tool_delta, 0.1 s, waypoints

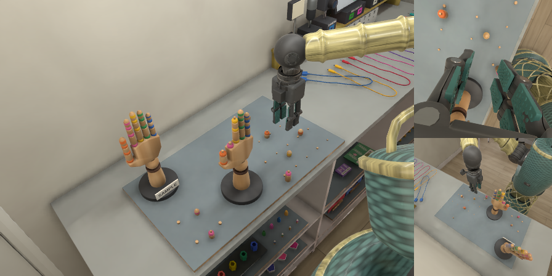R 171 688 780, 0 100 -1, 65 -1 -76, 36. Camera 892, -7 69 72, 99 11 0

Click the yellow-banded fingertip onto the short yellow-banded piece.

R515498600500501501500
